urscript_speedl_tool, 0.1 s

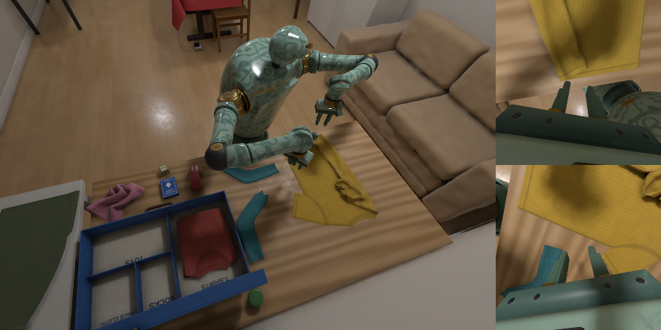R 233 798 528, 13 98 15, 81 -2 -59, 37. L 387 790 767, -4 100 -6, -100 -3 8, 31. Base. Camera 1677, 3 84 54, 100 -4 0

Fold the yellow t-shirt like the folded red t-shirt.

speedl(in_tool([-0.073, 0.052, -0.004, -0.08, -0.13, 0.62]), a=5) # right
rq_move(169) # right
speedl(in_tool([0.055, 0.085, 0.016, 0.01, -0.04, 0.58]), a=5) # left
rq_move(184) # left
set_base([0.000, 0.000, 0.00])
